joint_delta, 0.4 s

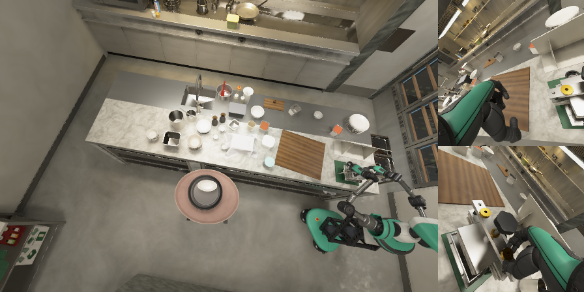R joints 76 7 -61 83 49 -83 33, 526 105 233, 0 -1 -100, 86 52 0, 23, tips 15 27 124, 23 68 125, 6 64 125, -10 40 61, -21 40 55. L joints 119 76 -94 112 73 -89 56, 465 358 330, 0 1 -100, -92 -39 0, 26, tips 16 -18 106, 17 -76 107, 6 -43 74, -10 -40 66, -21 -39 59. Torso joints 375. Base. Camera -174 1575 1925, 37 2 -93, 18 -98 5

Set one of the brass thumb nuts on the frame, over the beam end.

R509496506495506492497485t501506499i499497499m500497498r500500497l500501498 L500500500500500500500499t500500500i500499500m500500500r500500499l501500499 B500500500
